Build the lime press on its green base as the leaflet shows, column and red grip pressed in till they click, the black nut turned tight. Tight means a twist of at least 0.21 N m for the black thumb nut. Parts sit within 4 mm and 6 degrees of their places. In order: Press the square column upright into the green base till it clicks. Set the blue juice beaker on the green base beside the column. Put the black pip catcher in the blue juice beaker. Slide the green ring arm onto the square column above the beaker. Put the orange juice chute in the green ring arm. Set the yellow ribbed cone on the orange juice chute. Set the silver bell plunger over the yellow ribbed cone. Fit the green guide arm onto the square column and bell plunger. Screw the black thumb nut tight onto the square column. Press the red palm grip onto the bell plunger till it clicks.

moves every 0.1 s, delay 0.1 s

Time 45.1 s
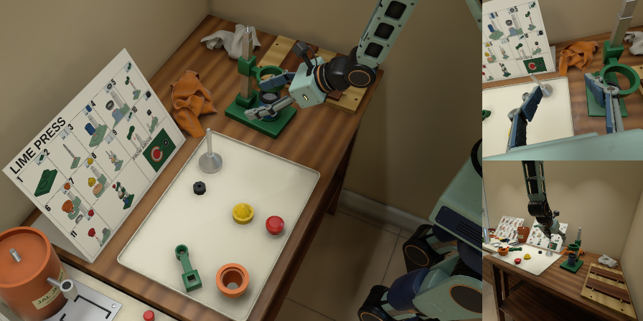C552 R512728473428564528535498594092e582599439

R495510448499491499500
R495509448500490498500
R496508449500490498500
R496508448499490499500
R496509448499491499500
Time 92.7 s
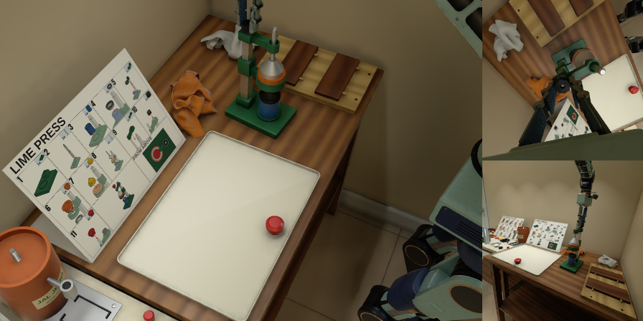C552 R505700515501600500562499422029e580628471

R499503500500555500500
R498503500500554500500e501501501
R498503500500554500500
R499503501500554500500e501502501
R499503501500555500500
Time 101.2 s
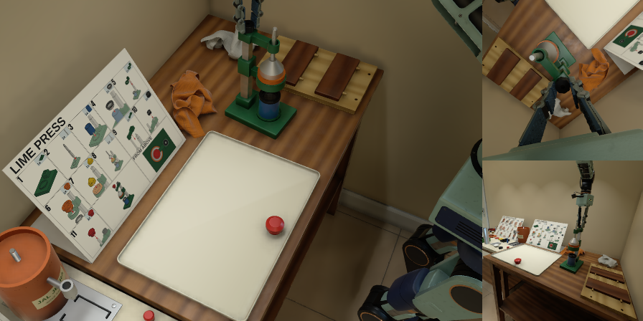C552 R505701515501600500410501456029e583632476

R500500501500553500500
R500500501500554500500
R500500501500555500500
R500500501500554500500
R500500501500553500500
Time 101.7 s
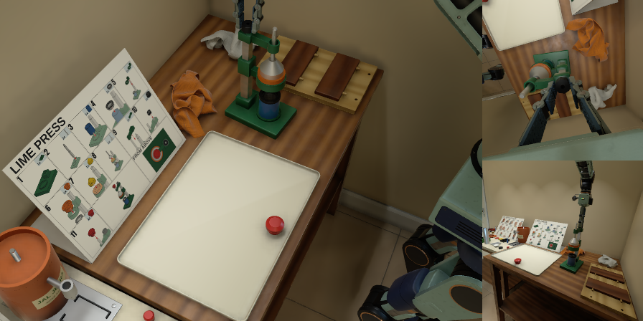C552 R505701515501600500415501553029e582630474

R500500500500554500500
R500500500500552500500
R500500500500544500500
R500500500500534500500
R500500500500519500500
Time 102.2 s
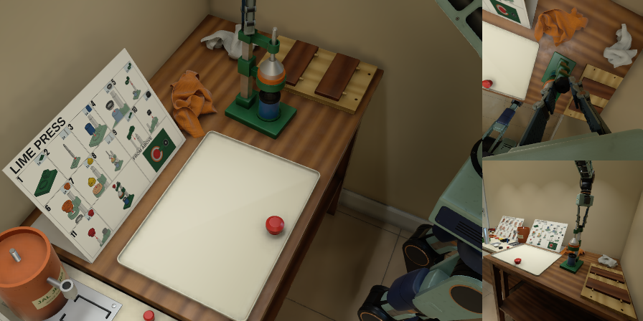C552 R505701515501600500490500600029e581628472

hold
hold
R500500500500500500514
hold
hold
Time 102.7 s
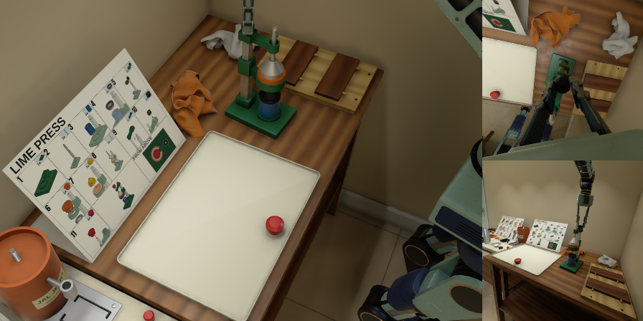C552 R505701515501600500502500600034e580628471

hold
R500500500500498500500
R500500500500486500500
R500500500500472500500
R500500500500458500500
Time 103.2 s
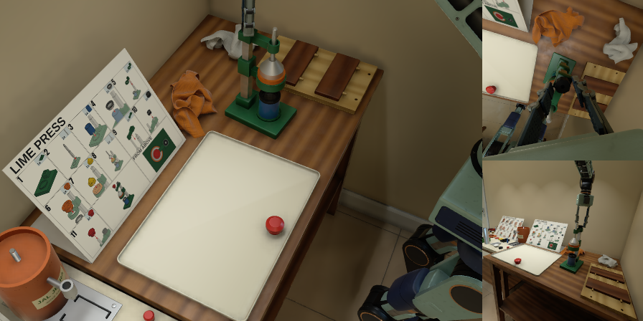C552 R505701515501600500487500599043e581628471

R500500500500449500500
R500500501500446500500
R500500501500446500500
R500500500500445500500
R500500499500445500500
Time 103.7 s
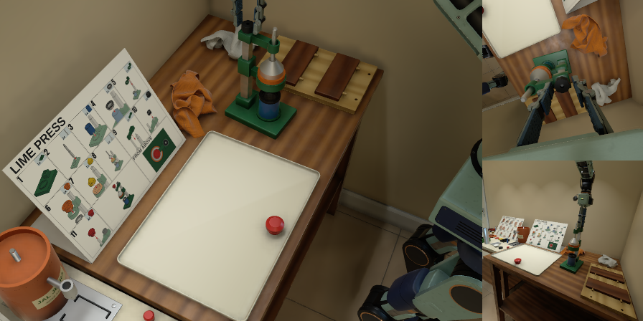C552 R505701515501600500411501546043e582630474

R500500500500445500500
R500500501500444500500
R501500500500444500500
R500501499500444500500
R500500500500445500500
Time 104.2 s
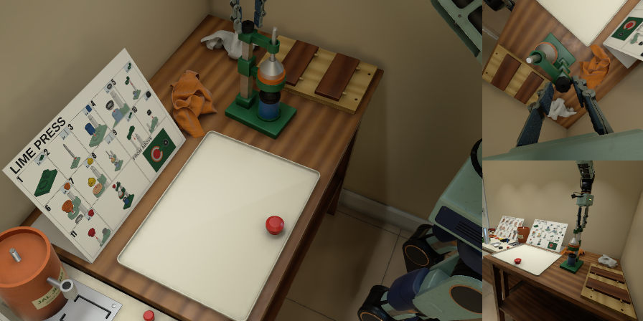C552 R505701515501600500415501447043e582632476

R500500501500445500500
R500500500500446500500
R500500500500445500500
R500500500500446500500
R500500500500445500500
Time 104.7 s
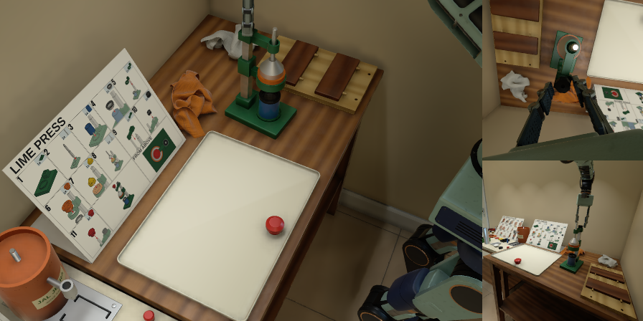C552 R505701515501600500503500400043e583635477

R500500500500444500500
R500500500500446500500
R500501500499446500500
R500501500499444500500
R500500500500444500500
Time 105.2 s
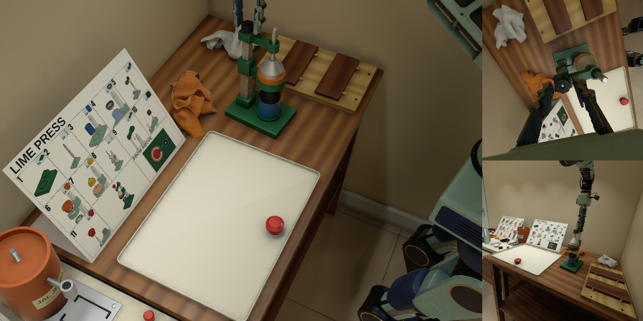C552 R505701515501600500588499452043e584637479

R501499500500445500500
R500500500500446500500
R500501500500446500500
R500500500500455500500
R500500500500465500500
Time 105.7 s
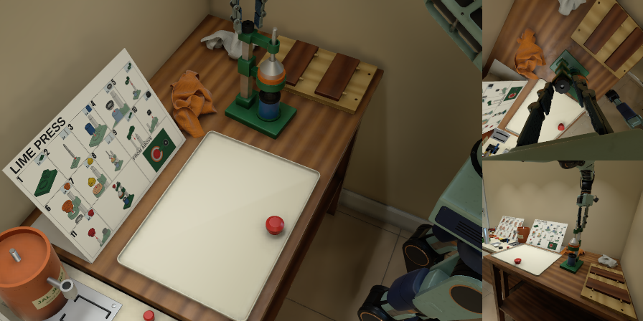C552 R505701515501600500587499549043e584639480

R500500500500480500500
R500500500500494500500
hold
R500500500500500500500
hold
R500500500500500500478
hold
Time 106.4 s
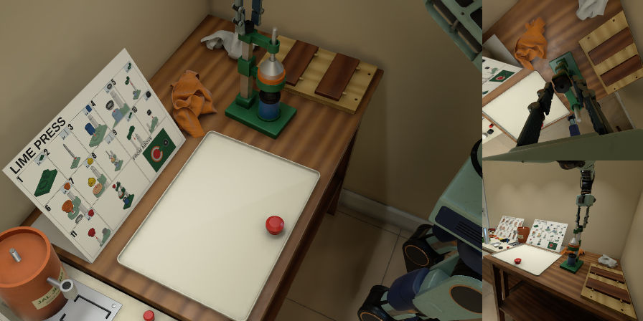C552 R505701515501600500572500570043e584639480

hold
hold
hold
hold
R500500501500502500500
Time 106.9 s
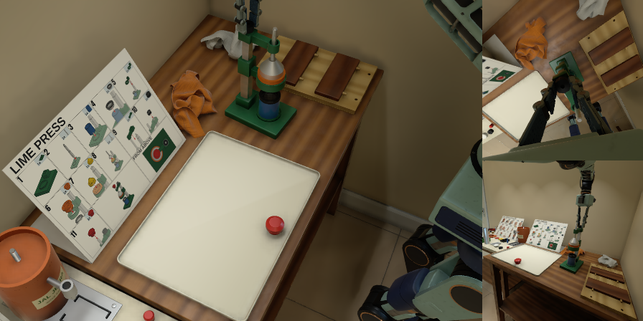C552 R505701515501600500572500570029e584639480

R500500501500513500500
R500500501500526500500
R500500501500539500500
R500500501500548500500
R500500501500551500500
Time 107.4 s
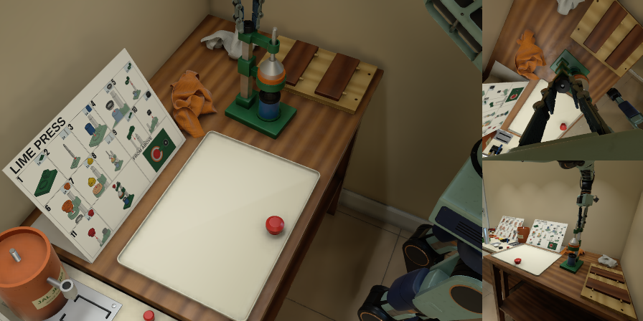C552 R504701515501600500595499530029e584639480

R500500500500551500500
R500500501500552500500
R500500501500551500500
R500500501500553500500
R500500501500552500500
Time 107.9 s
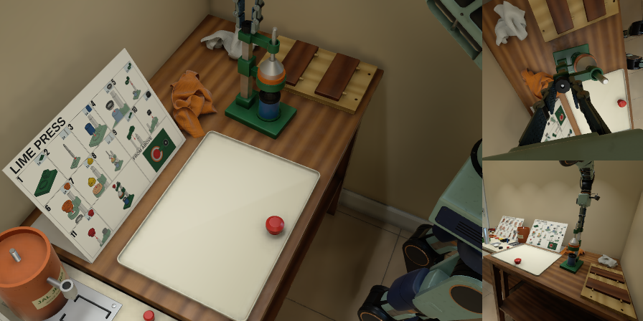C552 R505701515501600500579499439029e584637479

R500500500500552500500
R500500500500552500500
R500500501500551500500
R500500501500552500500
R500500500500552500500
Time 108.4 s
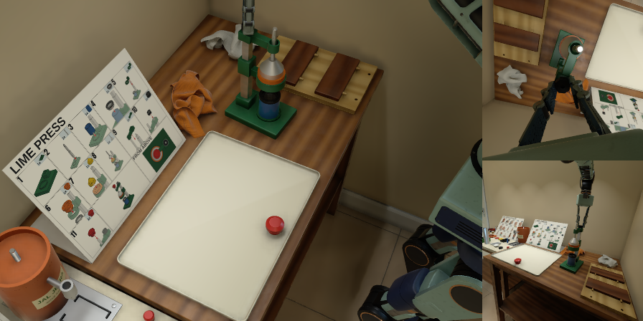C552 R505701515501600500494500400029e584635478

R500500500500552500500
R500500500500552500500
R500500500500552500500
R500500500500551500500
R500500500500552500500
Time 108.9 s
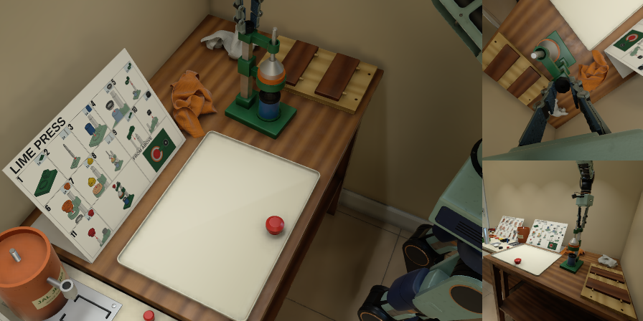C552 R505701515501600500413501450029e583632476

R500500501500552500500
R500500500500551500500
R500500500500551500500
R500500500500552500500
R500500500500552500500
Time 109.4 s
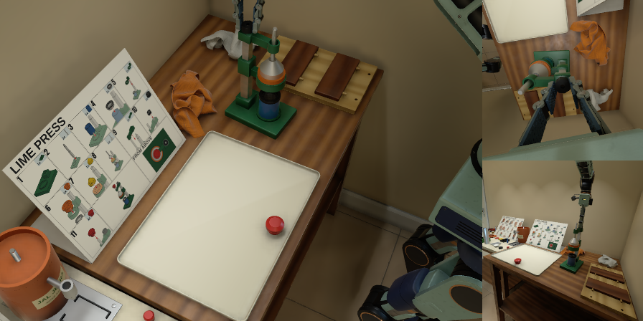C552 R505701515501600500410501543029e582630474

R500500500500553500500
R500500500500552500500
R500500500500549500500
R500500500500543500500
R500500500500533500500
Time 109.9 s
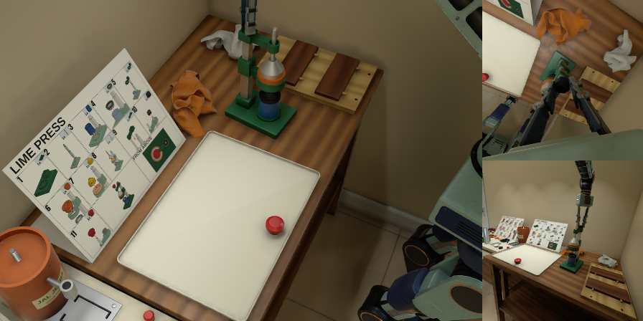C552 R505701515501600500484500599029e581629472

R500500500500518500500
R500500500500506500500
hold
hold
R500500500500499500514
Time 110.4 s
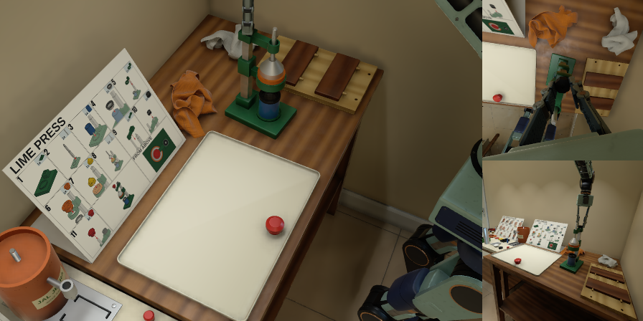C552 R505701515501600500507500600029e580628471

hold
hold
hold
R500500500500498500500
R500500500500486500500
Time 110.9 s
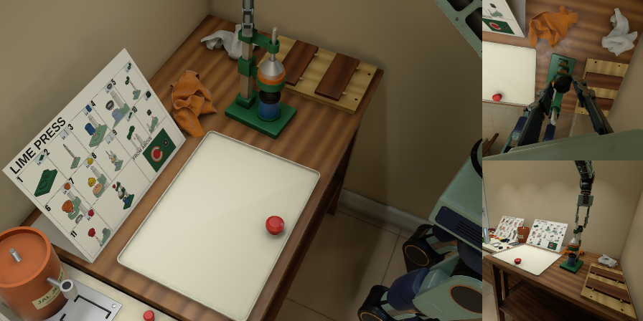C552 R505701515501600500506500600043e580628471

R500500500500472500500
R500500500500459500500
R500500500500450500500
R500500500500446500500
R500500501500445500500
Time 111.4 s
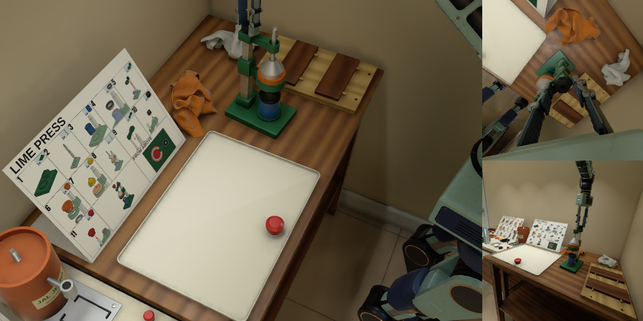C552 R505701515501600500442501581043e581629473

R500500500500445500500
R500500500500444500500
R500500500500444500500
R500500500500446500500
R500500500500445500500
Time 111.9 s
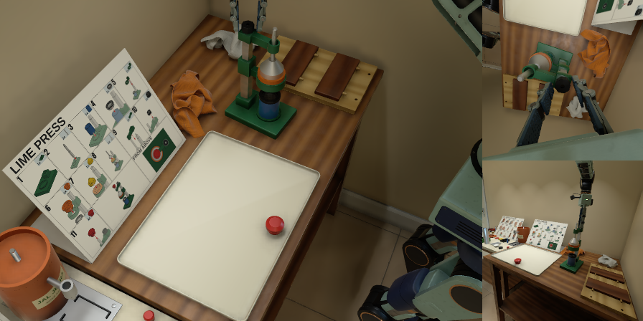C552 R505701515501600500400501491043e582631475

R500500500500444500500
R500500500500445500500
R500500501500446500500
R500500501500445500500
R500500500500444500500
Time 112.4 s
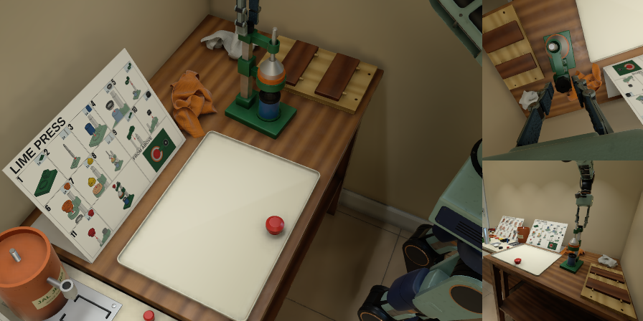C552 R505701515501600500458500409043e583634477

R500500499500445500500
R500500500500445500500
R500500500500446500500
R500501500500445500500
R501501500500445500500
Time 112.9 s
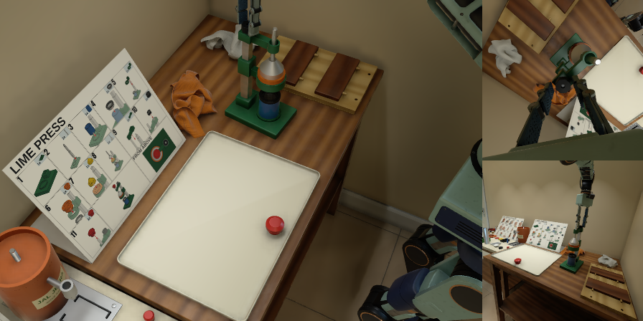C552 R505701515501600500557500418043e584636478

R500500500500445500500
R500499500500445500500
R500500500500445500500
R500501500500445500500
R500501500500447500500
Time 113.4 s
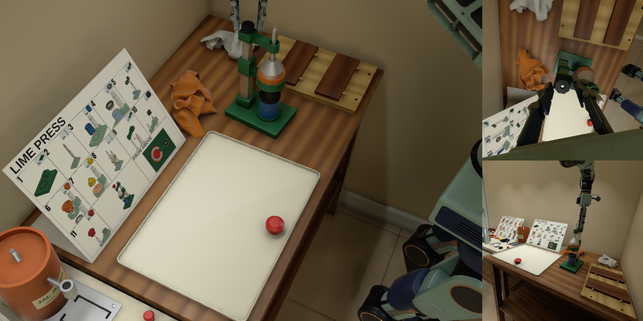C552 R505701515500600500600500508043e585638480

R500500500500455499500
R500499500500465499500
R499500500500480500500
hold
hold
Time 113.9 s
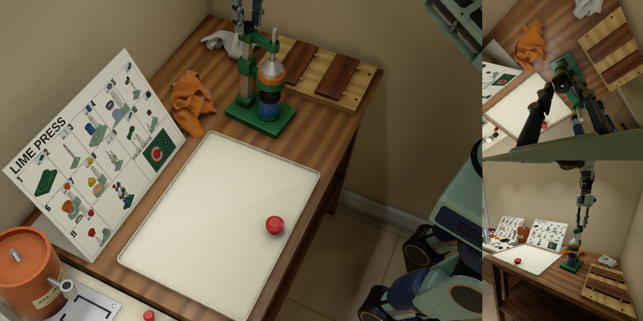C552 R505701515501600500575499566043e584640480

hold
R500500500500500500478
hold
hold
hold
hold
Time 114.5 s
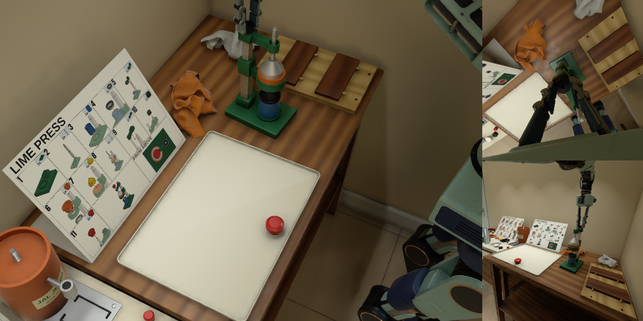C552 R504701515501600500575500566029e584640480

hold
R501500500500502500500
R501500500500514500500
R501500500500528500500
R501500500500541500500
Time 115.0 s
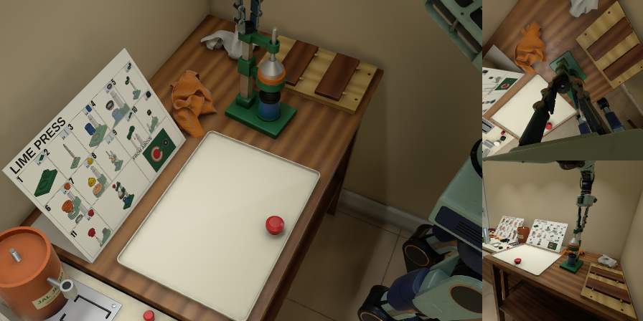C552 R504701515501600500584500554029e584639480

R501500500500551500500
R501500500500554500500
R500500500500555500500
R500500500500554500500
R500500500500555500500
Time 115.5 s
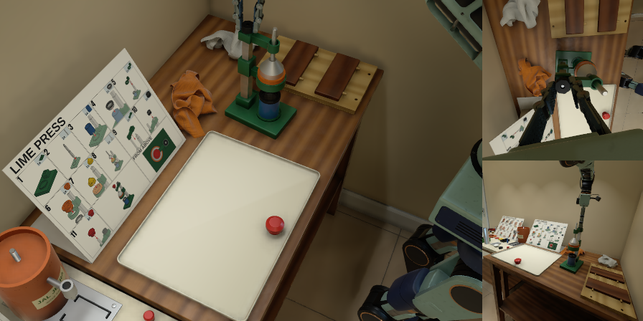C552 R505701515501600500593499463029e584638479

R500500500500555500500
R500500500500554500500
R500500500500554500500
R500500500500555500500
R499500500500555500500
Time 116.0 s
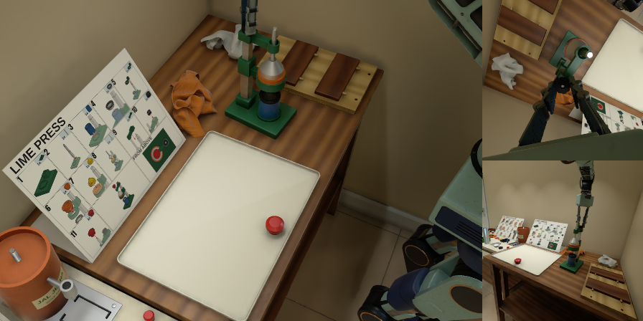C552 R505701515501600500516500401029e584635478

R499500501500555500500
R499500501500554500500
R500500501500556500500
R500500501500554500500
R499500501500555500500
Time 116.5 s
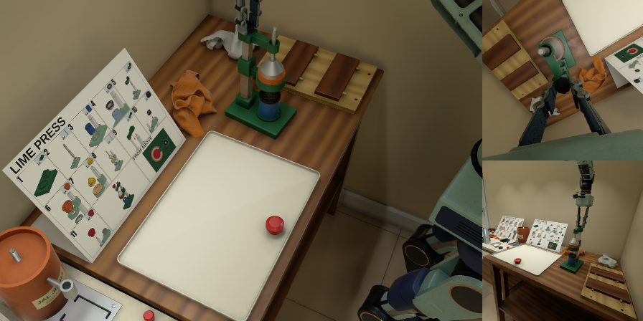C552 R505701515501600500423501436029e583633476

R499500501500556500500
R500500501500554500500
R500500501500555500500
R500500501500555500500
R500500501500555500500
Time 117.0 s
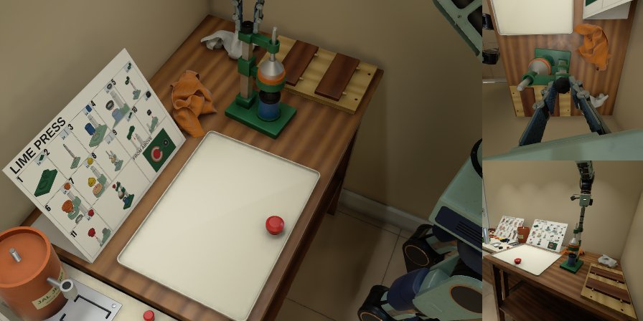C552 R505701515501600500406501533029e582631475

R500500501500555500500
R500500501500554500500
R500500501500553500500
R500500500500545500500
R500500500500534500500
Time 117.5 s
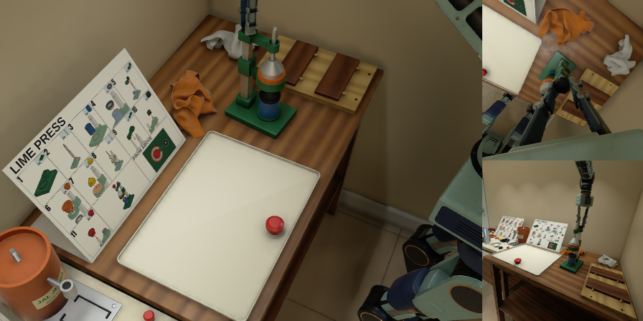C552 R505701515501600500478500598029e581629472

R500499500500519500500
R500499500500507500500
hold
hold
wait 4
R501498500500500500514
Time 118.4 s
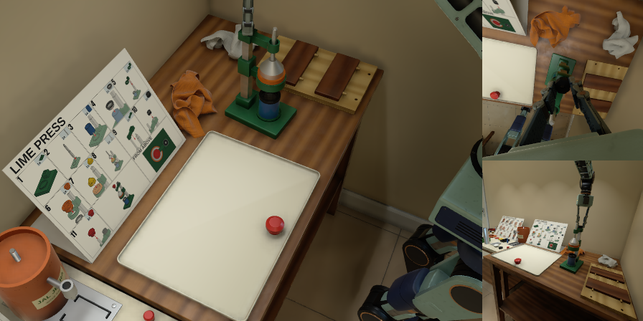C552 R505701515501600500502500600029e581628472

hold
hold
hold
R500501500500493500500
R500501500500481500500
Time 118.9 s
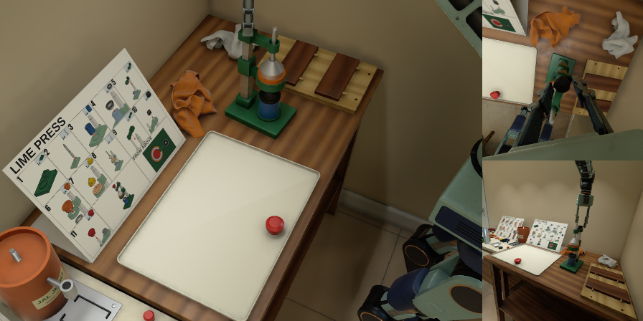C552 R505701515501600500501500600043e581628472

R500501500500468500500
R500500500500458500500
R500500500500452500500
R500500500500450500500
R500500500500449500500
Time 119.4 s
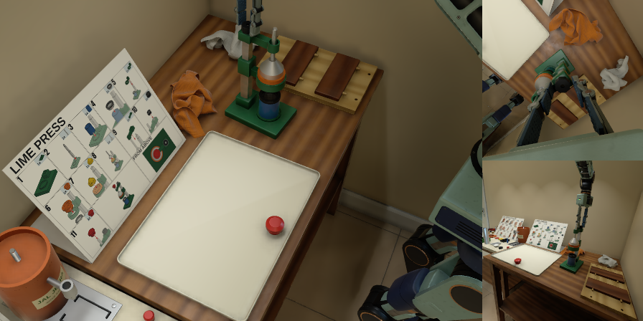C552 R505701515501600500435501576043e582630473

R500500500500450500500
R500500500500450500500
R500500501500449500500
R500500500500449500500
R500500500500450500500
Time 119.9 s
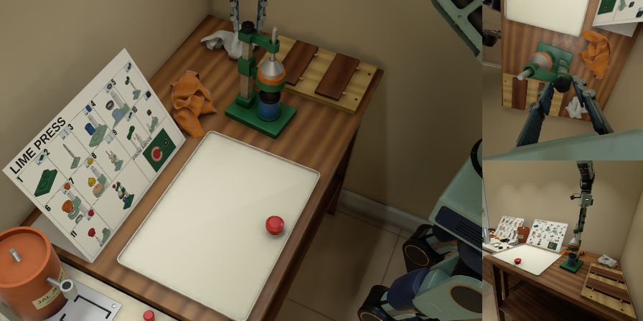C552 R505701515501600499400501490043e582632475

R500500500500449500500
R500500500500450501500
R500500500500449501500
R501500501500450500500
R500500500500454500500
